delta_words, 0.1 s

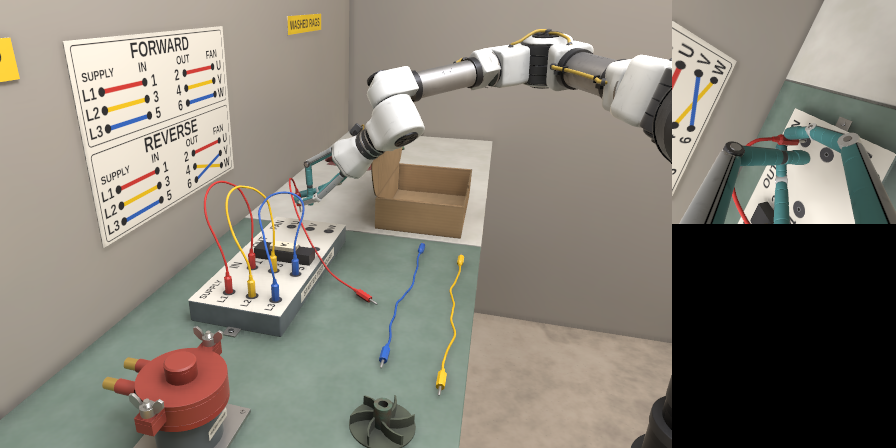R -80 393 1072, -68 63 38, 59 77 -24, 20, tips 0 28 181, 11 1 199, -10 2 199. Base. Camera 514, 0 40 92, 100 0 0

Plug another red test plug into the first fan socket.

R left 19 down 22 away 7 tipnear 2 cw 4 tipleft 4 close 15t500500500i488499497m512498496 B500500500
